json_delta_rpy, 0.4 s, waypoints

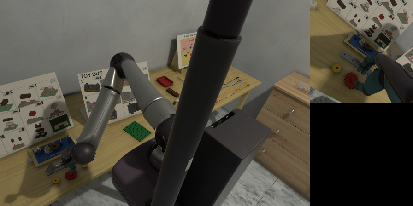R 377 215 807, 0 0 -100, 100 0 0, 25, tips 15 27 124, 23 67 125, 6 67 125, -10 42 64, -22 39 59. Base. Camera -186 386 1621, 53 -59 -61, -65 -74 14

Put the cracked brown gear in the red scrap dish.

{"arm": {"position": {"x": 134.0, "y": 2.7, "z": 53.1}, "rotation": {"roll": 0.0, "pitch": 0.1, "yaw": 0.0}, "thumb": {"thumb_x": 0.2, "thumb_y": -0.7, "thumb_z": -0.1}, "index": {"index_x": 0.0, "index_y": 0.1, "index_z": 0.0}, "middle": {"middle_x": 0.0, "middle_y": 0.1, "middle_z": 0.0}, "ring": {"ring_x": 0.0, "ring_y": -1.4, "ring_z": 1.8}, "little": {"little_x": 0.2, "little_y": -0.1, "little_z": 0.6}}, "base": {"forward": -0.1, "left": 0.0, "turn_left": 0.0}}
